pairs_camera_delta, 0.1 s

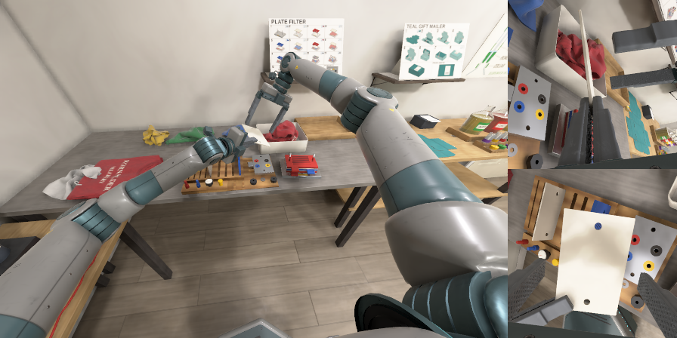R 28 -193 760, -44 74 51, 85 16 51, 120. L -2 -119 718, 52 -25 82, 43 -75 -51, 3. Base. Head -18 41. Camera 612, 0 -75 -66

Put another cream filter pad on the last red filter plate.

R: position x=-3 y=+5 z=+3 | L: position x=+0 y=+0 z=+0 grip=-3 | base forward=+0 left=+0 turn_left=+0.0
